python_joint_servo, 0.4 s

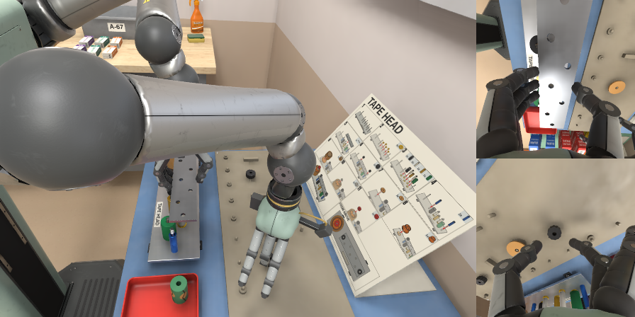R joints 113 23 -129 80 -64 25 -92, 623 -205 66, 1 0 -100, -52 -85 0, 43, tips 0 -31 145, 23 103 129, 0 30 147, -23 101 131. L joints 117 5 -107 105 -68 22 10, 441 -41 120, 0 -1 -100, 100 0 0, 51, tips 0 35 145, 23 -33 147, 0 -33 147, -23 -34 147. Torso joints 712. Base. Camera 476 -539 583, 14 77 -63, 99 -12 7
right.servo_j([1.966, 0.406, -2.243, 1.403, -1.119, 0.428, -1.614])
right.gripper.move(0.043)
right.move_thumb(0.000, -0.031, 0.145)
right.move_index(0.023, 0.103, 0.129)
right.move_middle(0.000, 0.030, 0.147)
right.move_ring(-0.023, 0.101, 0.131)
left.servo_j([2.040, 0.090, -1.874, 1.826, -1.190, 0.387, 0.168])
left.gripper.move(0.051)
left.move_thumb(0.000, 0.035, 0.145)
left.move_index(0.023, -0.033, 0.147)
left.move_middle(0.000, -0.033, 0.147)
left.move_ring(-0.023, -0.034, 0.147)
torso.move(0.712)
base.move(0.000, 0.000, 0.000)

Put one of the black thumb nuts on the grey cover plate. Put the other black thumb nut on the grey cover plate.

right.servo_j([1.965, 0.406, -2.243, 1.404, -1.118, 0.426, -1.611])
right.move_index(0.023, 0.102, 0.129)
right.move_ring(-0.023, 0.104, 0.128)
left.servo_j([2.027, 0.057, -1.850, 1.859, -1.185, 0.369, 0.238])
left.gripper.move(0.036)
left.move_thumb(0.000, 0.022, 0.143)
left.move_index(0.023, -0.027, 0.146)
left.move_middle(0.000, -0.026, 0.145)
left.move_ring(-0.023, -0.027, 0.146)
